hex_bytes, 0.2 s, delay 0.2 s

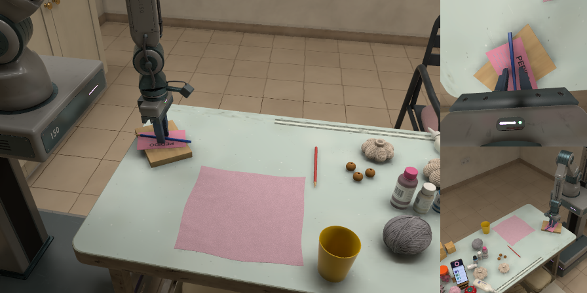R -152 640 871, 6 100 -1, -21 0 -98, 22. Camera 673, 0 61 79, 100 0 0

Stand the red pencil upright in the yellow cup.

88980C6FD82B817757C5E
